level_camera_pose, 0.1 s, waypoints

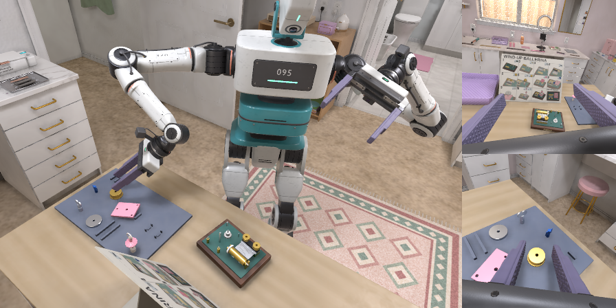R -328 684 695, -75 64 -15, -19 0 98, 50. L 307 370 616, -68 30 -67, -73 -29 61, 128. Base. Camera 1562, 3 62 78, 100 -6 0
R418671424425564485481500598050 L577592404432530433427471561128 B500500500

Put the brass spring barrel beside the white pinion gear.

R416676424425564485480500598050
